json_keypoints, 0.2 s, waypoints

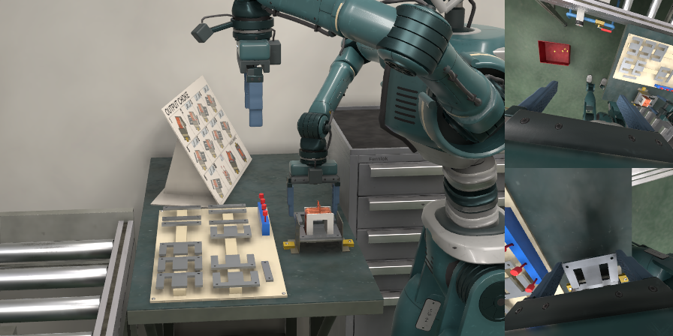R 253 -311 47, 0 7 -100, -100 0 0, 96. L 430 234 442, 0 0 -100, 0 -100 0, 110. Base. Camera 515 1585 788, -6 -95 -31, -100 6 -1
{"right": {"points": [253.0, -319.6, 166.7, 311.3, -310.9, 47.2, 195.6, -311.1, 46.8]}, "left": {"points": [430.3, 234.3, 562.1, 430.4, 169.2, 442.2, 430.2, 299.2, 442.1]}, "base": [0.0, 0.0, 0.000]}

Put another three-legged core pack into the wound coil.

{"right": {"points": [252.6, -308.5, 166.8, 306.4, -300.2, 47.5, 200.6, -300.5, 46.7]}, "left": {"points": [430.7, 234.4, 561.9, 430.7, 169.3, 442.0, 430.6, 299.3, 441.9]}, "base": [-0.2, -0.1, 0.000]}
